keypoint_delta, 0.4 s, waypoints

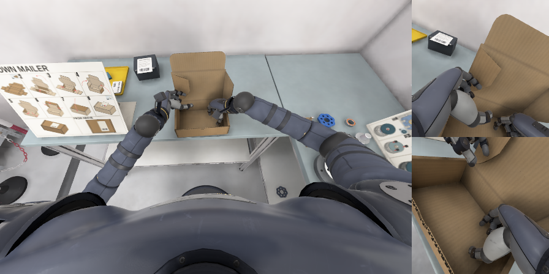R 39 582 386, -11 99 -8, -56 0 83, 31, tips 16 16 124, 15 80 125, 6 43 75, -10 40 66, -21 39 60. L -81 472 405, 75 50 43, 50 0 -87, 33, tips 15 -13 124, 16 -79 126, 6 -43 74, -10 -40 66, -21 -39 60. Base. Head -2 64. Camera 1449, 0 90 44, 100 0 0

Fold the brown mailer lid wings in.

R501508497506500490494500508t498488500i501498500m500500499r500501500l500500500 L476499476504501489503501499t500500500i499494500m500500500r500500500l500500500 B500500500
